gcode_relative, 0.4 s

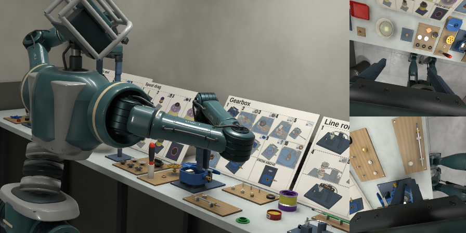R 388 -195 902, 1 0 -100, -100 -2 -1, 18. L 330 276 1131, 0 0 -100, 0 -100 0, 110. Base. Camera -811 -1435 1416, 64 74 -20, 76 -64 5

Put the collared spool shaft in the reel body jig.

T1 G91 G1 X-33.6 Y-81.0 Z-14.9
